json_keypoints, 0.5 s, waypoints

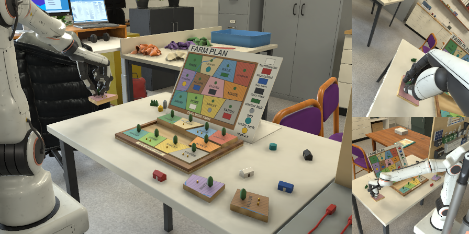R 496 303 909, 9 -1 -100, 99 -14 9, 3, tips 21 54 177, 34 77 179, 9 78 178, -14 57 86, -30 57 77. Base. Camera -195 -837 1284, 66 67 -35, 71 -70 -1
{"arm": {"points": [485.7, 304.4, 1028.1, 485.2, 304.3, 907.6, 507.5, 301.0, 909.6], "thumb": [20.9, 53.7, 176.9], "index": [33.9, 77.0, 178.9], "middle": [9.0, 78.2, 177.9], "ring": [-13.9, 57.5, 85.8], "little": [-29.7, 56.7, 77.4]}, "base": [0.0, 0.0, 0.000]}

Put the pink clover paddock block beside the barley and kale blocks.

{"arm": {"points": [503.4, 195.9, 1040.9, 503.3, 195.5, 920.5, 520.1, 184.8, 922.2], "thumb": [21.9, 64.4, 173.9], "index": [32.2, 70.6, 176.7], "middle": [9.0, 73.9, 175.6], "ring": [-14.4, 59.0, 80.2], "little": [-30.1, 58.2, 73.3]}, "base": [0.0, -0.1, 0.000]}
